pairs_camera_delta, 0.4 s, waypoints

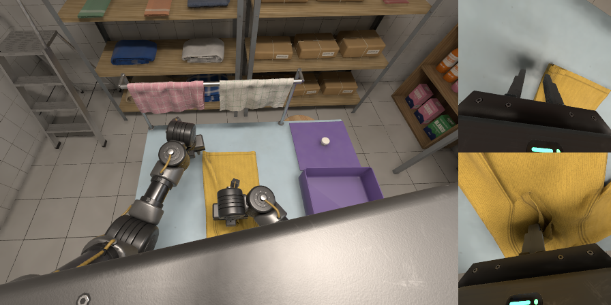R 3 231 754, -1 44 90, 100 -3 2, 0. L -145 2 824, -1 28 96, 98 -20 8, 37. Base. Head -12 60. Camera 787, 0 -50 -87

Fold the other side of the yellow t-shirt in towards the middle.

R: position x=+38 y=+0 z=+0 rotation rx=+0.0 ry=+0.2 rz=-0.1 | L: position x=+16 y=-3 z=+4 rotation rx=-0.1 ry=-0.4 rz=-1.8 | base forward=+0 left=+0 turn_left=+0.0 | head pan=-0.1 tilt=-0.1
